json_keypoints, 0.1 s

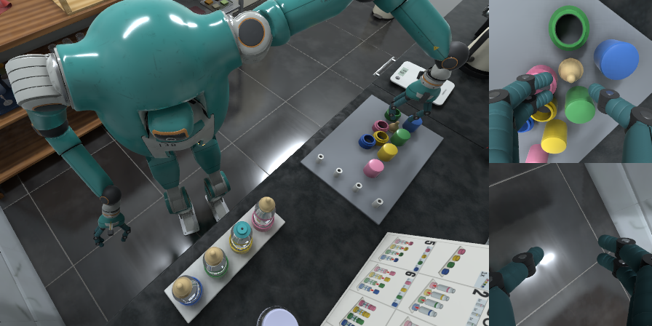R 149 -386 465, 35 -37 -86, -15 -93 34, 61, tips 0 -39 145, 12 39 146, -12 39 146. L 295 723 878, 1 0 -100, 67 74 1, 40, tips 0 29 145, 12 -28 147, -12 -28 147. Base. Camera 598 -35 1536, -46 23 -86, 41 91 3
{"right": {"points": [106.8, -341.0, 568.4, 154.5, -348.3, 451.3, 142.6, -423.5, 479.1], "thumb": [0.0, -39.5, 145.5], "index": [11.5, 38.7, 146.1], "middle": [-11.5, 38.7, 146.1]}, "left": {"points": [293.7, 722.7, 998.2, 315.1, 745.1, 878.4, 274.7, 700.9, 877.9], "thumb": [0.0, 29.1, 145.5], "index": [11.5, -27.7, 146.5], "middle": [-11.5, -28.0, 146.8]}, "base": [0.0, 0.0, 0.000]}

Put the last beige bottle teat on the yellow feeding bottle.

{"right": {"points": [106.7, -341.0, 568.4, 154.4, -348.3, 451.3, 142.5, -423.4, 479.1], "thumb": [0.0, -39.3, 145.1], "index": [11.5, 39.0, 146.1], "middle": [-11.5, 39.0, 146.1]}, "left": {"points": [294.4, 722.0, 997.6, 315.2, 743.8, 877.9, 276.2, 701.1, 877.3], "thumb": [0.0, 27.1, 145.4], "index": [11.5, -25.8, 146.5], "middle": [-11.5, -25.6, 146.8]}, "base": [0.1, 0.1, 0.000]}
